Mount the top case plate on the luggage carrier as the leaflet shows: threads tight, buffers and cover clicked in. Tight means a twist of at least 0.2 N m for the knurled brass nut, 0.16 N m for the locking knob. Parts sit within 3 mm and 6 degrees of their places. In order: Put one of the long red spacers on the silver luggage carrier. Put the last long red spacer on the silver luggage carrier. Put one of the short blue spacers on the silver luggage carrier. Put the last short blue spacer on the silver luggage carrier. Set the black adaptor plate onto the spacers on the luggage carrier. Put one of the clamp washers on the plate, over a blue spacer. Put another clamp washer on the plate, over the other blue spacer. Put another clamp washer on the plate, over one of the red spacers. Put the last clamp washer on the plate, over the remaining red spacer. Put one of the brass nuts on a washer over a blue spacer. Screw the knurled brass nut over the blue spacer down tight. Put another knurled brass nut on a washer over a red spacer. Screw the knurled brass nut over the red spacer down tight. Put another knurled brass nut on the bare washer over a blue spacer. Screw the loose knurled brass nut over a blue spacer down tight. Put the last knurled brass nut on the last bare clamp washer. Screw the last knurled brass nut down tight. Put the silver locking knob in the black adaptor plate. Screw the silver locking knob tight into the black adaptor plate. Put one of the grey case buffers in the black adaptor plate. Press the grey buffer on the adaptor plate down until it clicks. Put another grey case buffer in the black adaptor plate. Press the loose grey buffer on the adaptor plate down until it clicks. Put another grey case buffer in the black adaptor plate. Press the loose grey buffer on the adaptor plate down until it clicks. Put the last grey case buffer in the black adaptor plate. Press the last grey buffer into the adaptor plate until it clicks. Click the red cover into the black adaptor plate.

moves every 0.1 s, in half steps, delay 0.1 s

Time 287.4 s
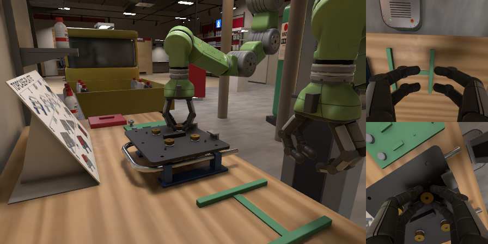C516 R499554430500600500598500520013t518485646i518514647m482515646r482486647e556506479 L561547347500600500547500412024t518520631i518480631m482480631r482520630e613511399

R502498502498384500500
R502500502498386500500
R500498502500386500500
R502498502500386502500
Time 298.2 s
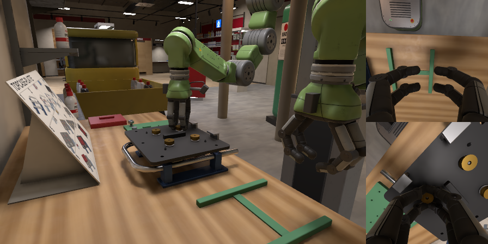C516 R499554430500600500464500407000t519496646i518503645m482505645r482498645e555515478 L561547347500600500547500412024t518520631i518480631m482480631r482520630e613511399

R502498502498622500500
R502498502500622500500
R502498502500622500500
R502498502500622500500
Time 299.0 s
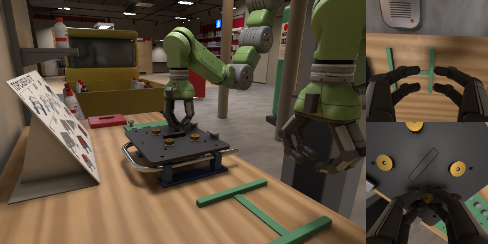C516 R498554430500600500405500532000t519495646i518503645m482504645r482498645e554519477 L561547347500600500547500412024t518520631i518480631m482480631r482520630e613511399

Rt500509496i500489495m500489495r500510495
Rr500510495
R502498502500498500500t499504497i500494497m500493497r500505497
R502498502500494500500t499496499i500504499m500503499r500495500
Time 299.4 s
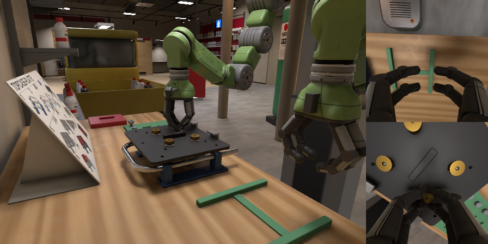C516 R499554430500600500405500532000t519496646i518503646m482504645r482498645e554519477 L561547347500600500547500412024t518520631i518480631m482480631r482520630e613511399

R502498502498492500500t499490501i500511501m500509501r500489502
R502498502498484500500t499489502i500512502m500511502r500488502
R502498502500446500500t499491501i500512502m500511502r500488502
R500498502500404502500t500496500
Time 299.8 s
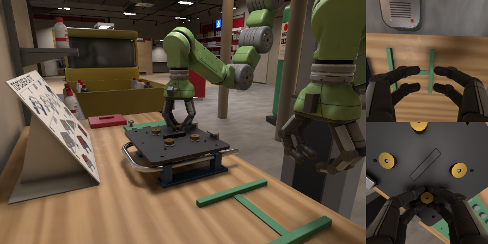C516 R499554430500600500403500522010t518487647i518512646m482512646r482488646e554519477 L561547347500600500547500412024t518520631i518480631m482480631r482520630e613511399

R500498500500382500500t501500500i500502500m500501500r500498500
R502498502500378500500t500501500i500499500r500501500
R502498502500378500500i500498500m500498500
R502500502500378500500t500501500
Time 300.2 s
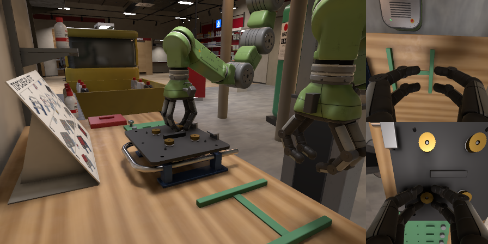C516 R499554430500600500418500442015t519485647i518516647m482515646r482485647e554517477 L561547347500600500547500412024t518520631i518480631m482480631r482520630e613511399

R502500502500378500500
R502498502500380500500
R502498502500380500500
R502498502500378500500
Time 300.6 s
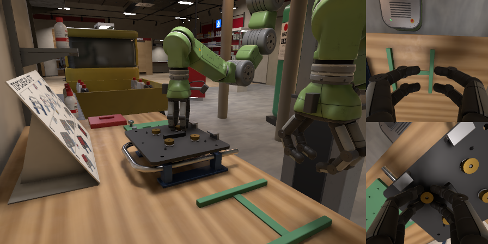C516 R499554430500600500492500400013t519486647i518515647m482514647r482485647e555515478 L561547347500600500547500412024t518520631i518480631m482480631r482520630e613511399

R500498502500378500500
R500500502500378500500
R502500502500378500500
R502498502498378500500
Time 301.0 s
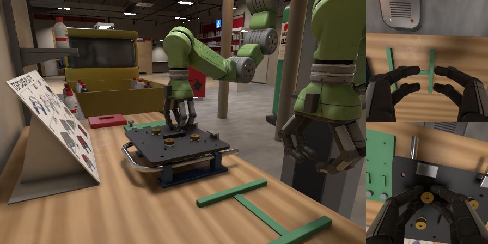C516 R498554430500600500572500431013t519486647i518515647m482514647r482485647e555513478 L561547347500600500547500412024t518520631i518480631m482480631r482520630e613511399

R502498502498380500500
R502498502500380502500
R502500500500378502500
R502498500500378500500
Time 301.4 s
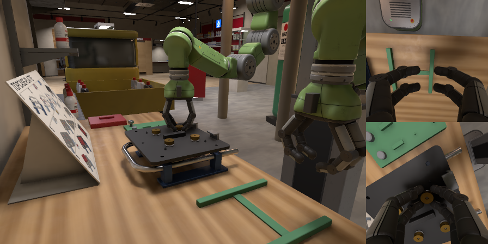C516 R498554430500600500599500512013t519486647i518515647m482514647r482485647e556510479 L561547347500600500547500412024t518520631i518480631m482480631r482520630e613511399

R502498502500378500500
R500498502500380500500
R502500502500378500500
R502498502498378500500
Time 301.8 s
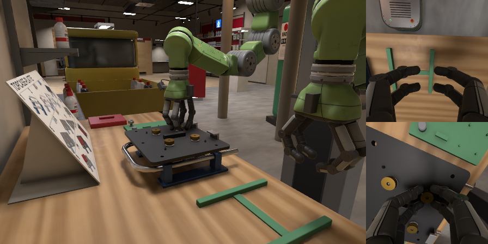C516 R498554430500600500554499584013t519486647i518515647m482514647r482485647e556506479 L561547347500600500547500412024t518520631i518480631m482480631r482520630e613511399

R502498502498378500500
R500498502500380502500
R502498502500378502500
R502500502500386500500
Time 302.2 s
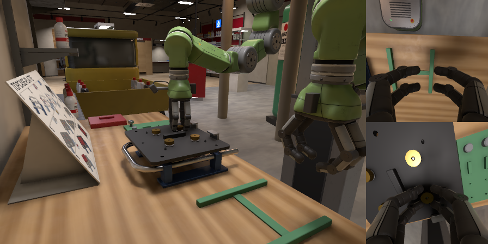C516 R498554430500600500459500591013t519486647i518515647m482514647r482485647e557502480 L561547347500600500547500412024t518520631i518480631m482480631r482520630e613511399

R502498502500428500500
R502498502500472500500
hold
hold
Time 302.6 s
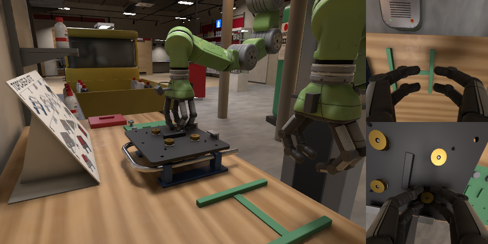C516 R499554430500600500432500573013t519486647i518515647m482514647r482485647e557501480 L561547347500600500547500412024t518520631i518480631m482480631r482520630e613511399

R500500502500504500500t500503500i500497500m500497500r500503500
R500500502500508500500t500505500i500495500m500495500r500505500
R502500502498510500500t500505500i500495500m500495500r500505500
R502498502498520500500t500505500i500494500m500495500r500505500
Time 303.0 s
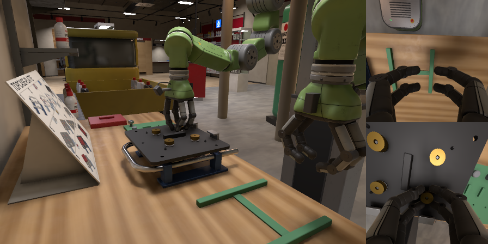C516 R498554430500600500434500575006t519490647i518512647m482511647r482488647e557501480 L561547347500600500547500412024t518520631i518480631m482480631r482520630e613511399

R502498502500558500500t500505500i500494500m500495500r500505500
R502498502500596500500t500505500i500497500m500495500r500505500
R502500502500616500500t500503498i500495497m500495497r500505497
R502500502500622500500t500508495i500488493m500488493r500511494
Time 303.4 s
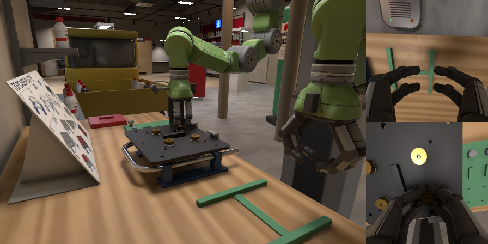C516 R499554430500600500488500599000t519493647i518507647m482508647r482493647e557504480 L561547347500600500547500412024t518520631i518480631m482480631r482520630e613511399

R502500502500622500500t500512493i500482490m500482490r500517490
R502498500500622500500t499514493i500481490m500480490r500519490
R500496500500622500500m500481491r500518491
R500496502500622500500
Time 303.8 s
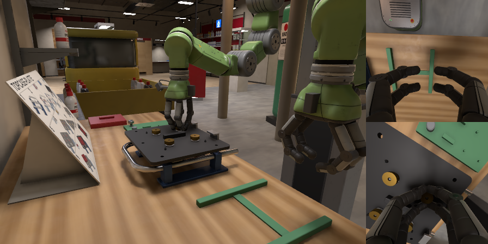C516 R499554430500600500561500579000t519494646i518505645m482506645r482495645e557507479 L561547347500600500547500412024t518520631i518480631m482480631r482520630e613511399

R500496502500622500500r500515492
R502496502500622500500
R502496502500622500500
R500496502500620500500r500515492
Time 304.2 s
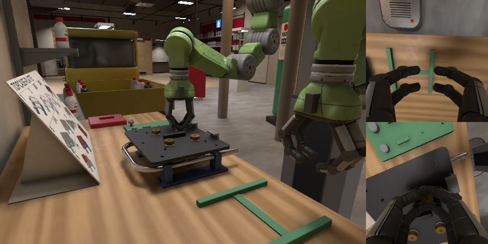C516 R499554430500600500600500503000t519496645i518502644m482503645r482497644e556510479 L561547347500600500547500412024t518520631i518480631m482480631r482520630e613511399

R500496502500620500500i500485492
R502496502500622500500
R502498502500622500500
R502498502500622500500
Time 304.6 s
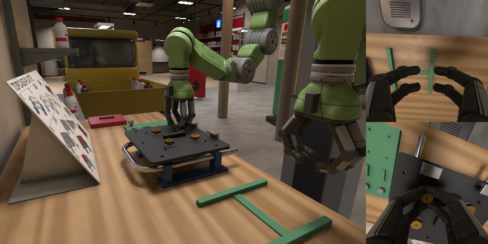C516 R498554430500600500566500425000t519496645i518502645m482504646r482498645e555513478 L561547347500600500547500412024t518520631i518480631m482480631r482520630e613511399

R502496502500622500500
R502496502500622500500
R502498502498620500500
R502498502498620500500
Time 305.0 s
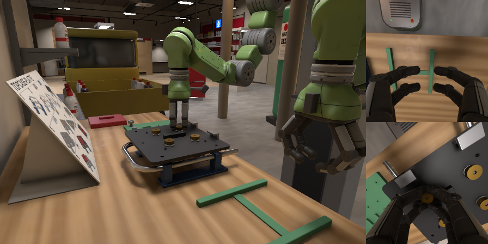C516 R498555430500600500474500403000t519496645i518502645m482504646r482498644e555516478 L561547347500600500547500412024t518520631i518480631m482480631r482520630e613511399

R502496502500622500500
R502498502500622500500
R500498502500622500500
R502496502500622500500
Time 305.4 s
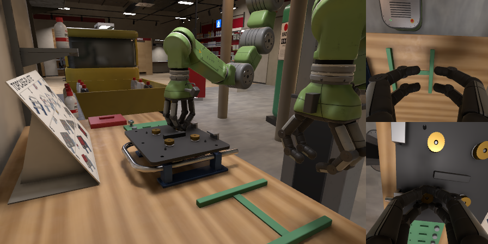C516 R498555430500600500409500459000t519495646i518502645m482504646r482498644e554518477 L561547347500600500547500412024t518520631i518480631m482480631r482520630e613511399

R502496502500622500500
R502498502498614500500
R502498502498572500500t500511495i500488494m500484492r500511494
R502498502500528500500t500510496i500491496m500486494r500508496
